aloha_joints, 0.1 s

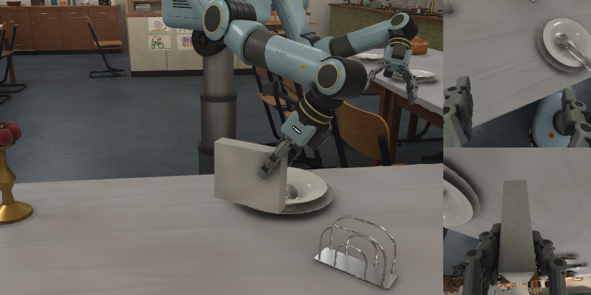R joints 54 16 28 -4 -113 -24, 481 -439 170, -54 -8 -84, 13 -99 1, 34. L joints 22 1 90 43 -98 -54, 517 93 220, 14 -67 -73, -92 -36 15, 104. Torso joints 564. Camera 923 -1138 518, -59 73 -34, 78 62 0
[0.390, 0.013, 1.565, 0.755, -1.706, -0.938, 1.00, 0.940, 0.284, 0.483, -0.067, -1.964, -0.416, 0.33, 0.564]

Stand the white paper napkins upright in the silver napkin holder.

[0.416, 0.007, 1.498, 0.847, -1.697, -1.090, 1.00, 0.981, 0.265, 0.406, 0.017, -1.965, -0.230, 0.31, 0.564]
